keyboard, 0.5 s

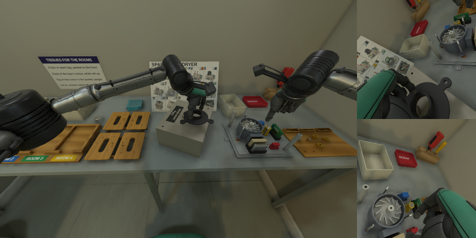R 346 286 345, -1 100 0, 68 1 73, 15, tips 15 26 124, 15 67 126, 6 44 74, -10 40 66, -21 39 60. L 73 305 385, 0 100 0, -68 0 -74, 28, tips 16 -17 124, 16 -75 125, 7 -45 63, -10 -43 56, -22 -42 51. Base. Camera 480, 0 66 75, 100 0 0

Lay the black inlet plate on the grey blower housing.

L> x15 B 9 -132 0.0
